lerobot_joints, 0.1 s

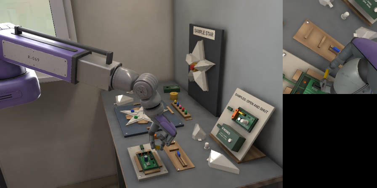R joints 48 76 97 6 -61 -31, 457 -422 60, -36 8 -93, 87 -33 -36, 0, tips 15 34 122, 16 63 122, 7 33 73, -8 29 67, -17 30 59. Torso joints 706. Base. Camera 109 -1011 542, 42 82 -38, 88 -47 -6
{"j1.pos": 47.8, "j2.pos": 76.2, "j3.pos": 97.4, "j4.pos": 5.6, "j5.pos": -61.1, "j6.pos": -30.7, "grip.pos": 0, "thumb_x.pos": 14.8, "thumb_y.pos": 33.8, "thumb_z.pos": 121.8, "index_x.pos": 15.6, "index_y.pos": 62.9, "index_z.pos": 122.3, "middle_x.pos": 7.2, "middle_y.pos": 32.6, "middle_z.pos": 73.0, "ring_x.pos": -7.6, "ring_y.pos": 28.6, "ring_z.pos": 66.7, "little_x.pos": -16.7, "little_y.pos": 30.3, "little_z.pos": 59.1, "t1.pos": 706.3, "forward.pos": 0.0, "left.pos": 0.0, "turn_left.pos": 0.0}

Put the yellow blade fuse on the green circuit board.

{"j1.pos": 52.6, "j2.pos": 76.0, "j3.pos": 121.9, "j4.pos": 18.9, "j5.pos": -67.1, "j6.pos": -33.1, "grip.pos": 0, "thumb_x.pos": 15.8, "thumb_y.pos": 44.8, "thumb_z.pos": 118.8, "index_x.pos": 16.6, "index_y.pos": 52.9, "index_z.pos": 120.3, "middle_x.pos": 7.2, "middle_y.pos": 32.9, "middle_z.pos": 70.5, "ring_x.pos": -7.7, "ring_y.pos": 29.1, "ring_z.pos": 63.5, "little_x.pos": -16.8, "little_y.pos": 30.4, "little_z.pos": 57.9, "t1.pos": 706.3, "forward.pos": 0.0, "left.pos": 0.1, "turn_left.pos": 0.0}
